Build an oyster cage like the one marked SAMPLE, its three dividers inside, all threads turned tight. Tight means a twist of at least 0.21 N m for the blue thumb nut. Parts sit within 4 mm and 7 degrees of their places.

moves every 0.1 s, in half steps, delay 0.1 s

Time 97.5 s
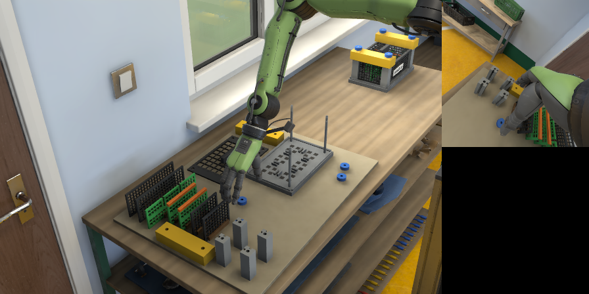C533 R505718524500600500438500422096t515488623i521606624m504606625r487607622e544612582

hold
hold
hold
Ri501500500r500492501
Ri502500500m501500500r500462496
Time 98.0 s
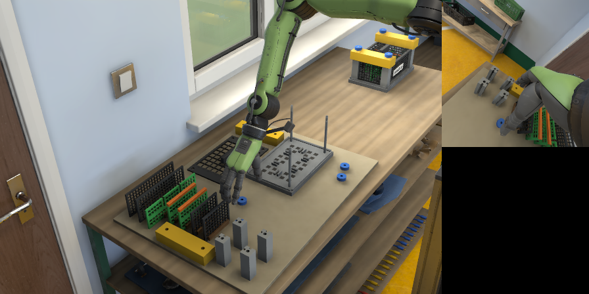C533 R505718525500600500438500422096t515488623i521606624m504606625r487605622e544612582

Rm502500500r502438471
Ri502500500m502500500r502448450
Rr503474455
Rr501496474
Rr500500491
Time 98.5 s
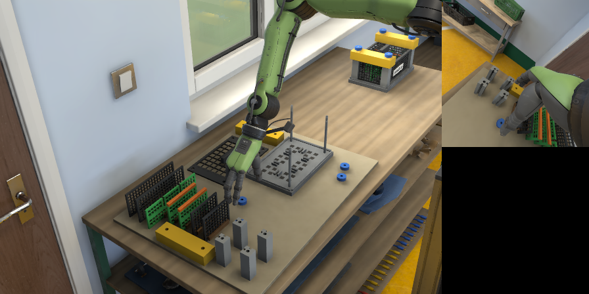C533 R505718525500600500438500422096t515488623i524605624m506606625r490540570e544612582

Rr500501496
R495488486t500508501i500489501m500492500r500500498
R484470463500498500500t500512501i500485501m500488500
R475458449t500512501i500487500m500488500
R476458447t500512500i500489500m500488500
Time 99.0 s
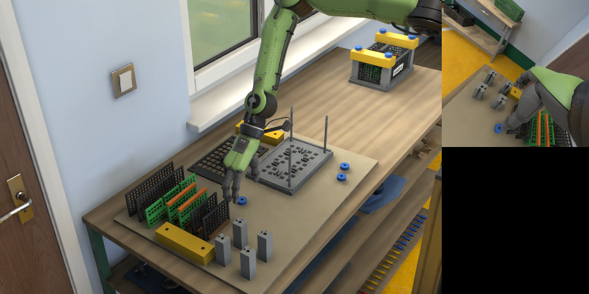C533 R502712519500600500439500421079t515499624i524591625m506595625r490540566e539607577

R485470461t500513500i500488500m500488500
R494486482t500512500i500488500m500488500
Rt500511500i500495500m500489500
Rt500504500i500497500m500495500
Rt500503500m500496500
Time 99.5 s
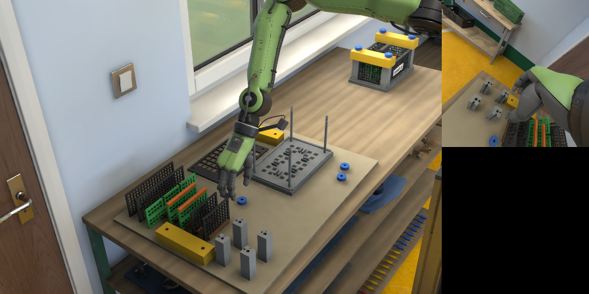C533 R500709514500600500439500421048t515515624i524578625m506578625r490540566e537603572

Rt500500499i500498500m500499500
R500504498t500508499i499495499m500495499r500500498
R500514500t500503500i500498500m500498500r500500499e500516500
R500530500t500508499i500496499m500496499r500500498e500530500
R500544500t500497500i500502500m500502500r500500501e500542500
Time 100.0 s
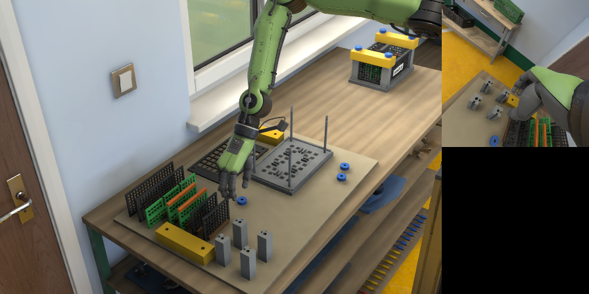C533 R501712514500600500439500421038t515521624i524574625m506574625r490540565e537606573

R499556498e501548502
R499558498500498500500t500495501i500503501e501548502
R499556498e501548502
R499554496e500546500
R497552495e500546500
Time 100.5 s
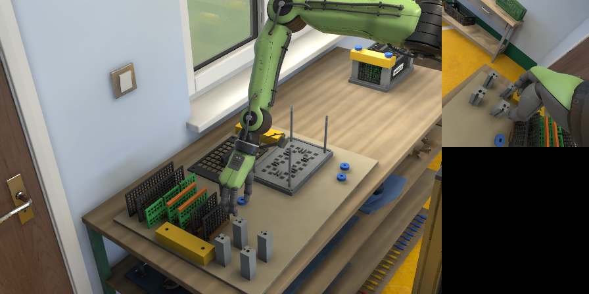C533 R501725514500600500439500421044t515517624i524576626m506576625r490540566e537619573

R497554495e500546500
R497554495e500546500
R497552495e500546500
R497544495e499544498
R497530495e499532498
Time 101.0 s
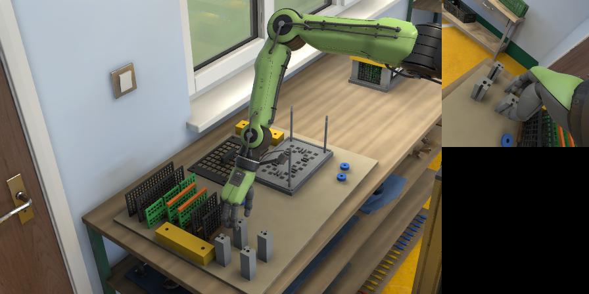C533 R501737514500600500439500421044t515517624i524576626m506576625r490540566e537631573

hold
hold
hold
hold
hold
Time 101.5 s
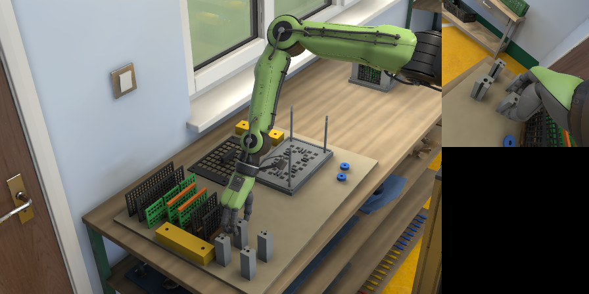C533 R500739514500600500439500420044t515517624i524576626m506576625r490540566e537633572

Rt500507500i500493500m500495501
Rt500513500i500487500m500489501
Rt500513500i500487500m500488500
Rt500506500i500493500m500494500
Rt500501499i500497499m500498499
Rt501509497i499494498m500496498r500500499
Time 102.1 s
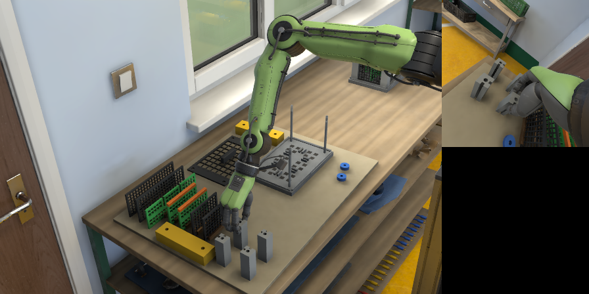C533 R500739514500600500439500421025t515526625i524565626m506566626r490540566e537633572

Rt502518495i499490497m500492497r500500497
Rt503523493i498488496m500490496
Rr500500497
Rr500500497
hold
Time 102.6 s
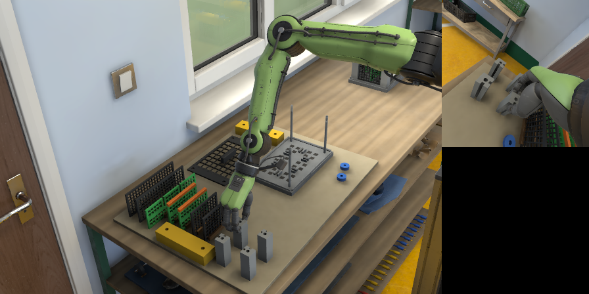C533 R500739514500600500439500420022t515528624i524564626m507565625r490540562e537633572

Rr500500497
hold
R502498500r500501497
R502488500e500490500
R500472500e500474500
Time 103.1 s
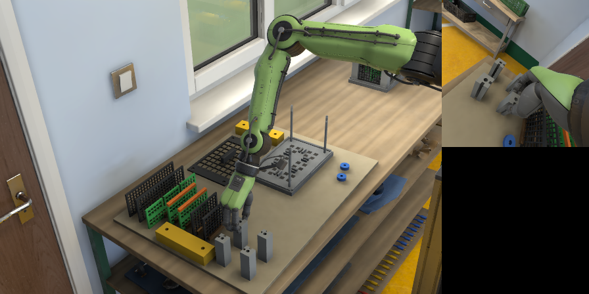C533 R500738514500600500439500421022t515528624i524564626m507565625r490541557e537632573

R500456500r500501499e500460498
R502446500e499452498
R502440500e499452498
R502442500r500501499e499452498
R503444503e500454500
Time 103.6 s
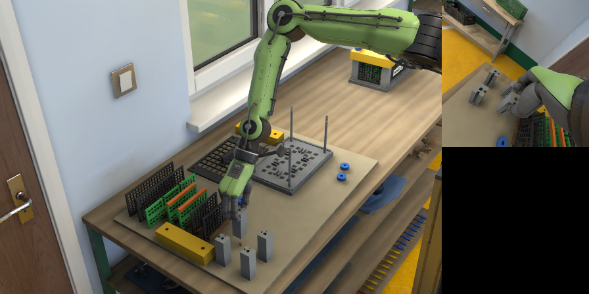C533 R500725513500600499439500420022t515528624i524564626m507565625r490542556e536620572

R503446505e500454500
R503452505e500456500
R503464505e501462502
R503482503
R502496500
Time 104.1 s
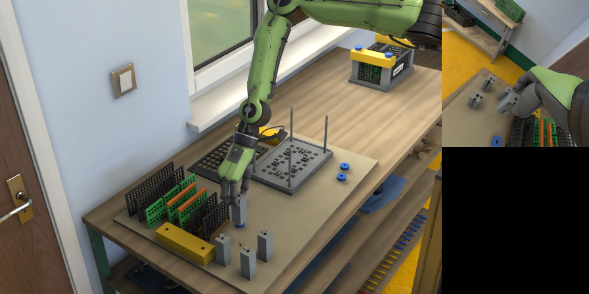C533 R500716514500600500439500420022t515528624i524564626m507565625r490543556e537610573

hold
hold
R485484486
R465468473
R446450458498498500500
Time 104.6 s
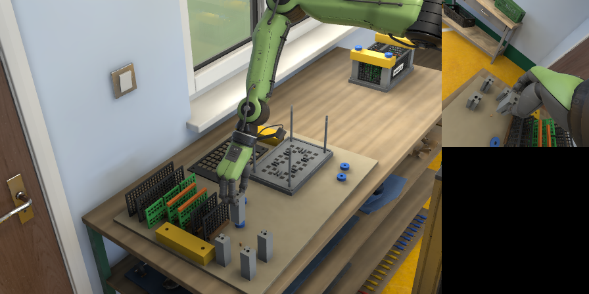C533 R497713511500600500439500420022t515528624i524564626m507565625r490543556e535607569

R438438450
R436436449
R445440456500502500500
R459452465
R473464477
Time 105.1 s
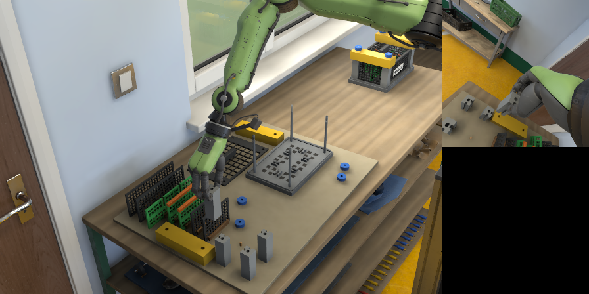C533 R482698500501600499439500420022t515528624i524564626m507565625r490543556e530596554

R484482488
hold
hold
R502500500
hold
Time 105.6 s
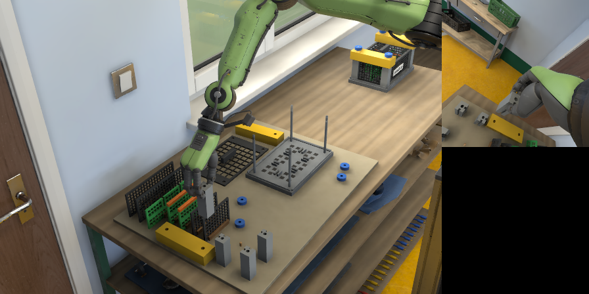C533 R480696498501600499439500420022t515528624i524564626m507565625r490543556e530595552

hold
hold
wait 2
B496500500
B486500498
R502498500 B471500496
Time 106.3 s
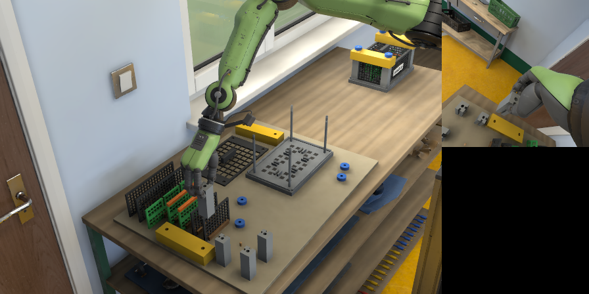C533 R481696500501600499439500421022t515528624i524564626m507565625r490543556e531595554

B457500494
B446500493
B440500492
B439501492
B444501492
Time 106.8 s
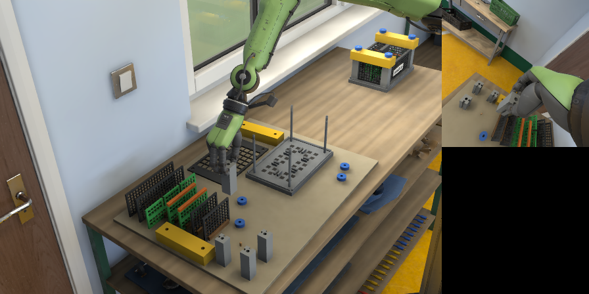C533 R499696526500600499437499422022t515528624i524564626m507565625r490543556e549594578

B452500495
B464500497
B479500497
B490500499
B487500502
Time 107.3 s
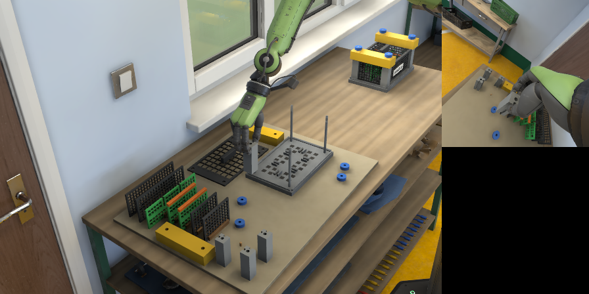C533 R510695541500600499436499423022t515528624i524564626m507565625r490543556e560595593

B474500503
B459500504
B447500505
B441500505
Rt504522493m499491497 B439500506
